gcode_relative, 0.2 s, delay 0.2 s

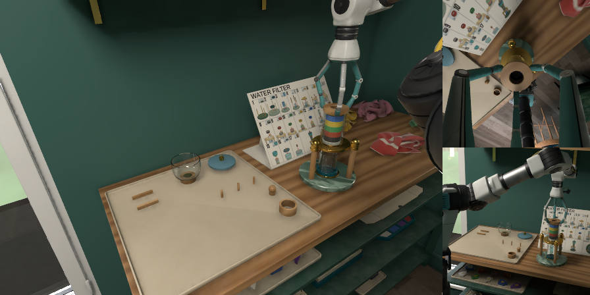R 84 -713 261, 0 0 -100, -85 52 0, 70, tips 0 -40 199, 35 21 199, -37 22 199. Base. Camera 225 164 575, 23 -85 -47, -97 -23 -6

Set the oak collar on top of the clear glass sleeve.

G91 G1 X0.0 Y0.0 Z0.0 A0.0 B0.0 C0.0 S76.6
M100 (thumb) 0.0 -1.9 0.2
M100 (index) 2.3 0.8 0.1
M100 (middle) -1.6 0.3 0.2
